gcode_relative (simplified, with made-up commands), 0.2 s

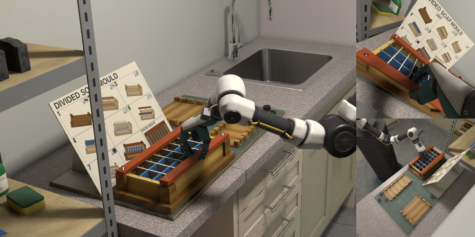R 565 -280 103, 0 -1 -100, 76 -65 0, 22, tips 15 27 124, 24 64 125, 6 64 125, -10 43 56, -22 42 51. Base. Camera 793 1122 815, -12 -91 -39, -99 15 -6

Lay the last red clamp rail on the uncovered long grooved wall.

G91 G1 X-0.1 Y0.5 Z-4.3 A0.0 B0.0 C0.0 S6.6
M100 (thumb) -1.6 -8.7 3.1
M100 (index) 0.7 4.3 2.1
M100 (middle) 0.6 4.4 2.0
